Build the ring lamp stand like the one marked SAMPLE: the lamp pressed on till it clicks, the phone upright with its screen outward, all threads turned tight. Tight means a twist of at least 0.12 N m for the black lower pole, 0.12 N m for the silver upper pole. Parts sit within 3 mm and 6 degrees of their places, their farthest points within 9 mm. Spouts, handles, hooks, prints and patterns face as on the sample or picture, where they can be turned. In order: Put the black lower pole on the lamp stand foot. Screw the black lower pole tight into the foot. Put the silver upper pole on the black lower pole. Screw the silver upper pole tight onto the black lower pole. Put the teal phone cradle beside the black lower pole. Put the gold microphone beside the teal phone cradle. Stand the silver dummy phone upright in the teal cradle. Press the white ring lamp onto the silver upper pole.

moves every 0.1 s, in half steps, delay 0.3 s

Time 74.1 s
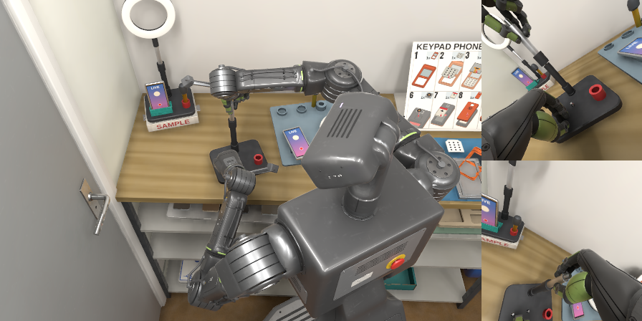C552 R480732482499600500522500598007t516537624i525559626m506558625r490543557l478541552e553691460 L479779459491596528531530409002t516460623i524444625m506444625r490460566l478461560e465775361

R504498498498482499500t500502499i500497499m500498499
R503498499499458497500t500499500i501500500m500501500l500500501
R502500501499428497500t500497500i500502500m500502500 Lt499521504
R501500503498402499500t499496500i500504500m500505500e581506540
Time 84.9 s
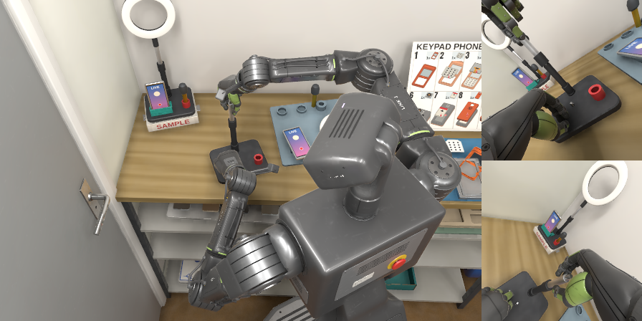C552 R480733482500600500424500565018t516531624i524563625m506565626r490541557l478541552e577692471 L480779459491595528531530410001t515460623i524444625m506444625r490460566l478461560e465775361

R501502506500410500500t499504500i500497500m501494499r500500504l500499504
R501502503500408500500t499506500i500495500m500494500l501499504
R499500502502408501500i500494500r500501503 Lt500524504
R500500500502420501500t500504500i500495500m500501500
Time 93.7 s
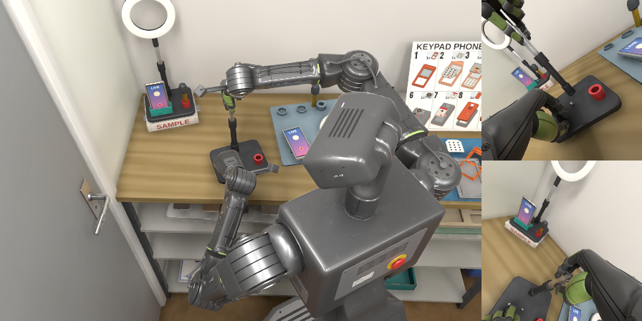C552 R480733482499600499496501600008t515536623i524558624m506559625r490541557l478541552e558688463 L479779459491595528531530410001t515460623i524444625m506444625r490460566l478461560e465775361

hold
hold
hold
hold
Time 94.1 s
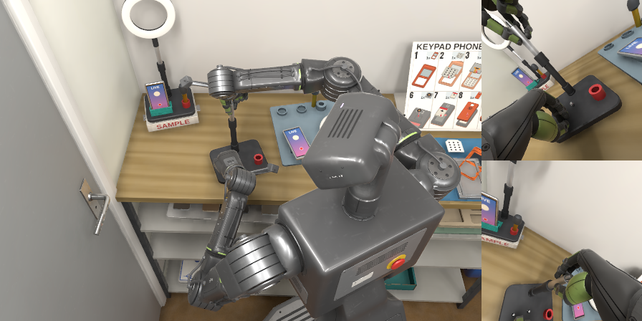C552 R480733482500600500522500598007t515536623i524557625m506559625r490543556l478542551e551688459 L479779459491595528531530410001t516460623i524444625m506444625r490460566l478461560e465775361

hold
hold
R502494501
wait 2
R502496501500478500500t501513496
R500496500500450500500t500506498i499497499m500496498
R503496499499422502500t500499500i500501500m500501500
R503496499499400502500t500497500i500503500m500503500e586506544
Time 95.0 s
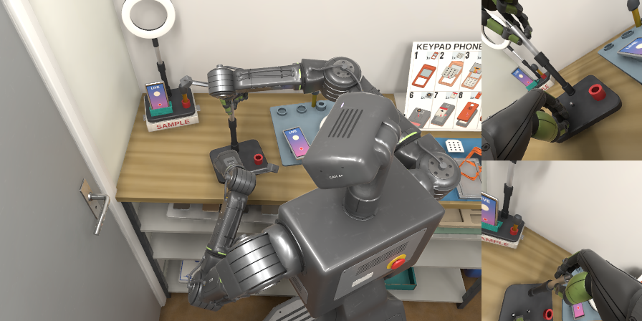C552 R480733482500600500520500598007t515536624i524557625m506559625r490543556l478542551e553687460 L479779459491596528531530410001t516460623i524444625m506444625r490460566l478461560e465775361

R504498500500390500500t500496500i500505500m500505500
R504500500500390500500 Lt499521504
R503502499500396500500t500497500i500504500r500499501l500499501e564524522
R502502501500402500500t500498500i500503500r500497503
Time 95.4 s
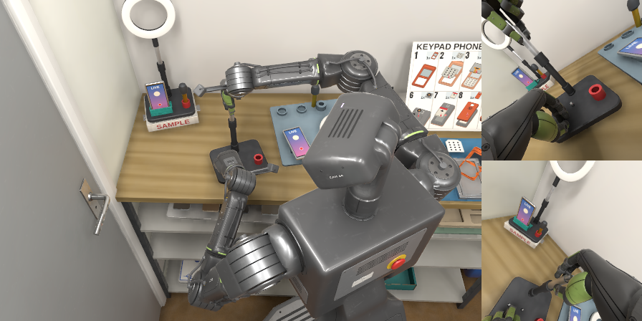C552 R480733482499600500459500591012t515533624i524559625m506561625r490543556l478542551e569689468 L479779459491595528531530410001t515460623i524444625m506444625r490460566l478461560e465775361

R501502503500408500500t500498500r500498506l500499504
R501504503498410499500i500502501r500499504
R501504503498410499500t500504501i500497501m501495500r500500507l501499508
R501502503500408500500t500504501l501499506
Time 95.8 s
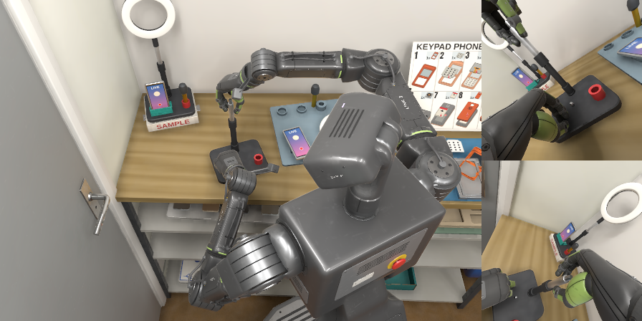C552 R480732482499600500408499539019t515530624i524564625m506565625r490540558l478541552e579695472 L479779459491595528531530410001t515460623i524444625m506444625r490460566l478461560e465775361

R499500502500408500500i500494500m500495500
R500502500500418500500t500501499i500498499m500499499
R500502500500434500500t501505498i499497499m500497499r500500499l500500499
R502500501503474499500t501512496i499495498m500495497r500500497l500500497
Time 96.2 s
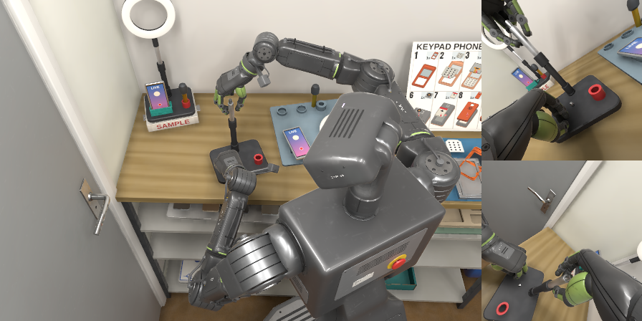C552 R481732483499600499404499473014t515533625i524562626m507561626r490540565l479539559e570702470 L479779459491595528531530410001t515460623i524444625m506444625r490460566l478461560e465775361

R500498500503520499500t501513495i499495498m500494497l501500497
R502500501500560500500t500508497i500498499m500497498r500500497
R503498499499584502500t501509497i499498499m500496498r500500497l501501498
R501498498499594502500t501510497i499497499m499495498l501500498
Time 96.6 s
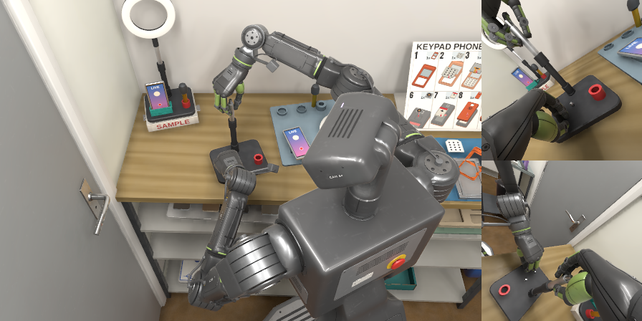C552 R480733482499600499418499443009t515535624i523558625m506560625r490540564l478539558e565702468 L479779459491596528531530410001t516460623i524444625m506444625r490460566l478461560e465775361

R498498499500592500500t501511497i499495499m499493498r500500497l500500498
R498496499500590500500t501513496i499494498m499492497r500500497l500500498
R498498499499590502500i499493498l500500498e507450497
R498498499499590502500t501515495i499492497m500491496r500501498l500501498
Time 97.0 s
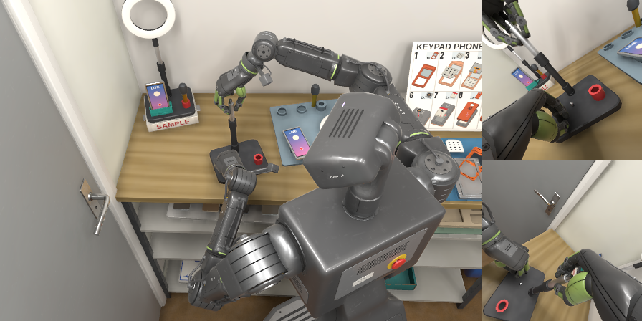C552 R481733482499600499400499501008t515536623i523559624m506560624r490540561l479540555e578700472 L479779459491596528531530410001t515460623i524444625m506444625r490460566l478461560e465775361

R497498501500594500500r500501498l500501498
R496498500500602500500t501514495
R496498502500610500500e421468468
R496496502499612502500i498493498r499501499l500501499
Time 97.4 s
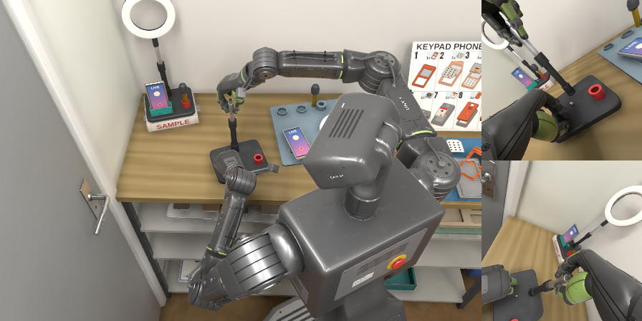C552 R480733482499600499421500562007t515537623i524558625m506560625r491540558l479540553e575691470 L479779459491595528531530410001t515460623i524444625m506444625r490460566l478461560e465775361

R496496502500602500500
R499496502500580500500 Lt500521504
R500496500500544500500t501509497i499496498m500495498
R502496501500494500500t500501500i500500499m500499500e504492500
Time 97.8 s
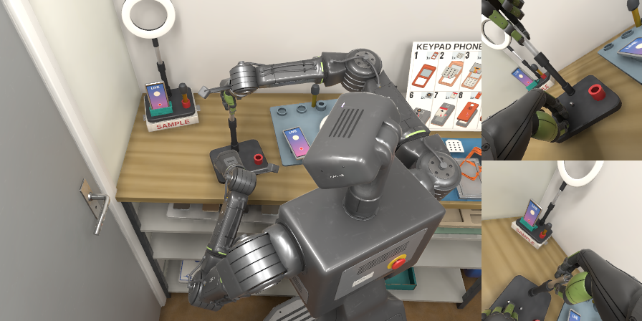C552 R480733482499600500489500599007t515536624i524558625m506560625r490541557l478541551e558687463 L479779459491595528531530410001t515460623i524444625m506444625r490460566l478461560e465775361

R502498501500448500500t500498500i500502500m500502500r501499500l500499500e544490524
R503498499498412499500t500496500i500504500m500504500
R504500500498394499500
R504502500499388502500m500503500 Lt499521504
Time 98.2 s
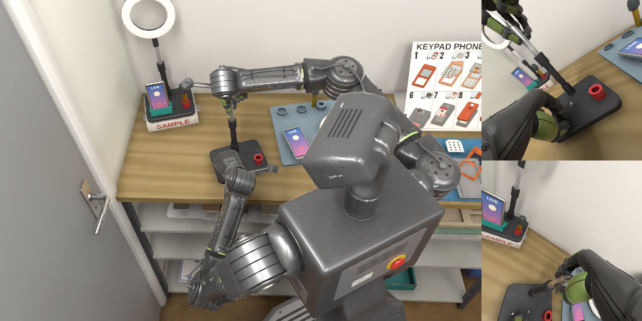C552 R480733482499600500506500600009t515535624i524558624m506560625r490541556l478542551e557687462 L479779459491595528531530410001t516460623i524444625m506444625r490460566l478461560e465775361

R504502500499392502500t500497500i500502500m500501500r499500503l501500501e576528530
R502500501500400500500i500502500m500501500r500499504l501499505
R502500501500404500500t500497501i500503501r499500507
R501502503499408502500r500500505l500499503
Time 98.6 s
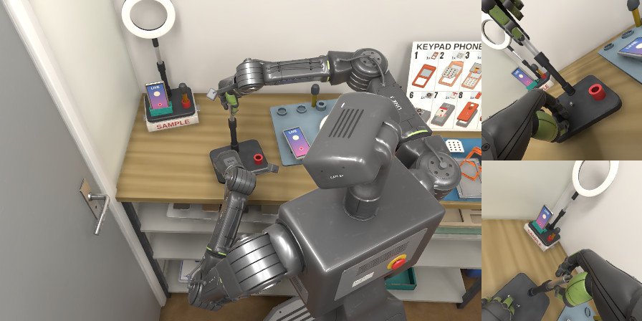C552 R480733482499600500435500576016t515532624i524562624m506564625r491540556l478541551e575691470 L479779459491595528531530410001t515460623i524444625m506444625r490460566l478461560e465775360

R501502503499410502500r500500503l500500502
R501502503500410500500t500506500i500496500m500496500r500500504l500499504
R501502503501408498500i500495500r500500503
R499500502501410498500t500506500i500495500m500495500
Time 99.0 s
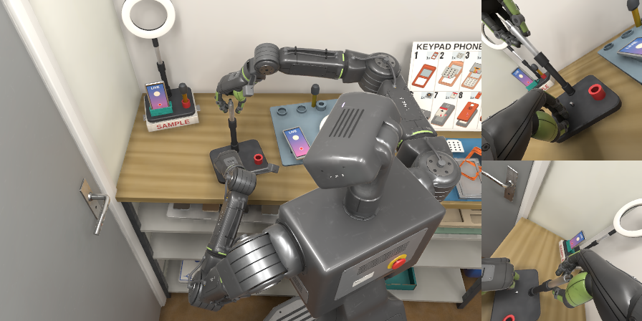C552 R481732482499600499401499517021t515529625i524565625m506565625r490540563l478540556e578699472 L479779459491595528531530410001t515460623i524444625m506444625r490460566l478461560e465775360

R499500502500422500500t500501500m500499500
R500502500500446500500t501504498i500499499m500498499r500500499l500500499
R500500500500494500500t501511496i499496498m500496498r500500497l501501498
R502498501502538501500t501512496i499496498l501501497e549498520
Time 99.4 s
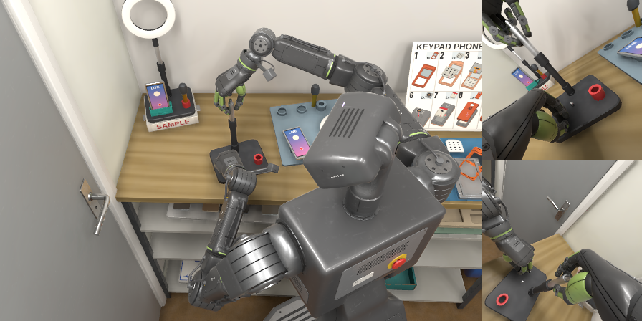C552 R481732483499600499412499453012t515534625i524560625m506561625r490540566l478539560e565702468 L479779459491596528531530410001t515460623i524444625m506444625r490460566l478461560e465775361

R502498501502570501500t500507498i500499500m500498499r500500497e577486528
R501498498500586500500t501508498i500498500m500497499r500500497l501500498
R498498499500590500500t501509497i499497499m500495498r500500497l500500498
R498498499499590502500t501511496i499495498r500500497l500500498
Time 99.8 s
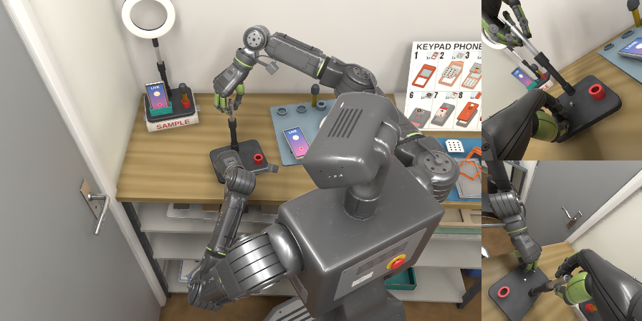C552 R481733483499600499410499457009t515536624i523559624m506561625r490540564l479540557e571701470 L479779459491596528531530410001t515460623i524444625m506444625r490460566l478461560e465775360

R498498499499590502500t501513496i499494498m499493497r500500497l500500498e518452498
R498498499499590502500t501514495m499492497l500501498e497460493
R498498499499590502500i499494498r500501497l500501498e474488493
R494498501499598502500t501515495i498492498m500491497l500501498
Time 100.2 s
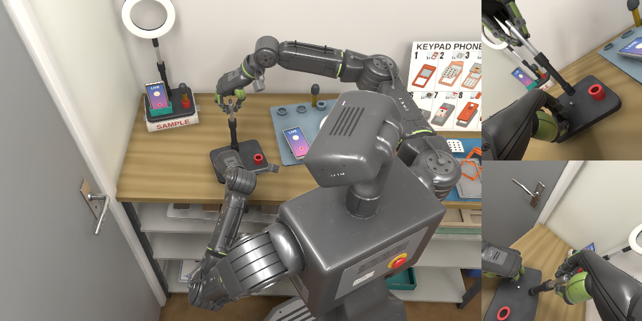C552 R481733482499600499402500521008t515537623i523559624m507561625r490540560l479540555e579693472 L479779459491596528531530410001t515460623i524444625m506444625r490460566l478461560e465775360

R496498502498606499500m500491496l500501498
R496496502500612500500r499501499
R496498502500612500500t501515495m500492497l500501499
R499498502500596500500t501511496i500496498m500494498r499501499e417488456
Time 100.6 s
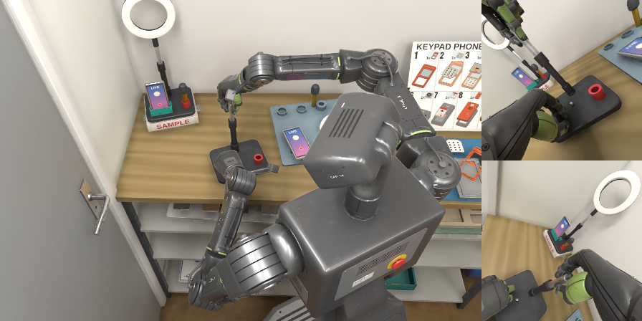C552 R480733482499600499439500579008t515537624i523558625m506560625r490541557l479541552e571690469 L479779459491596528531530410001t515460623i524444625m506444625r490460566l478461560e465775361

R501496503500574500500t501512496i500495498r500502499
R501496503500544500500t501509497i500497499m500495498
R502498501i499497499 Lt499521504
hold
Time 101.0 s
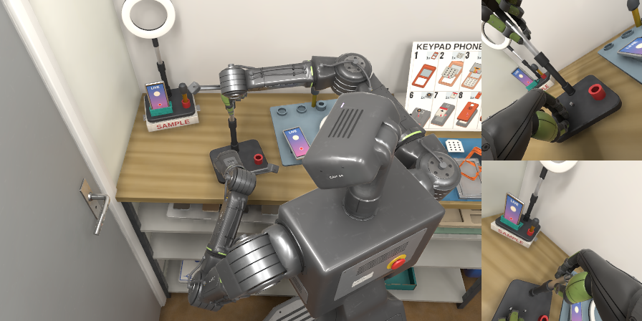C552 R480733482499600500509500600008t515536624i523558625m506561625r490542556l478542551e554688460 L479779459491595528531530410001t516459623i524444625m506444625r490460566l478461560e465775361

R502498501500500500500
Lt499520504
Rt501508498
R502498501500484500500t500504499i500499499m500498499
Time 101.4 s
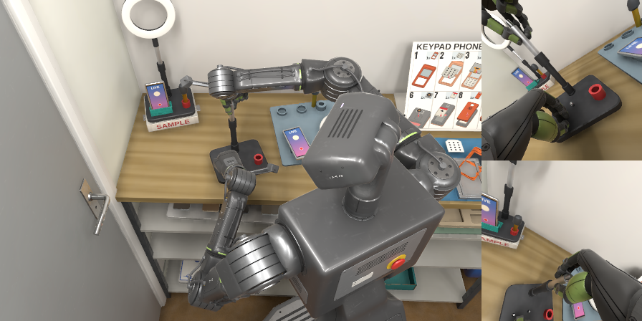C552 R480733482499600500521500598008t515536624i524558625m507561625r490543556l478542551e552688459 L479779459491595528531530410001t516460623i524444625m506444625r490460566l478461560e465775361

R502498501500460500500t500499500i500501500m500501500
R502498501500430500500t500497500i500503500m500503500
R503500502498406499500t500496500i500504500m500505500
R504500500498392499500t500494500i500505501m500505500r500499502l500499501e590512541
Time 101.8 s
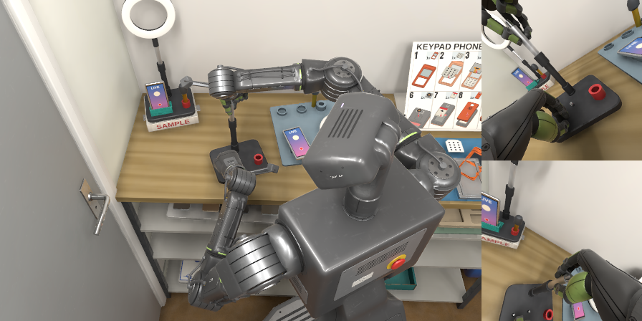C552 R479733482499600500514500599009t515536624i524559625m507561625r490543556l478542551e555688461 L479779459491595528531530410001t516459623i524444625m506444625r490460566l478461560e465775361

R504500500500390500500m500502500r500498506l501498505
R503500499499394502500r500499505l500499503e569526526
R502502501499402502500i500501500r500499503l501498506e551522516 Lt499519504
R501502503499406502500r500500502
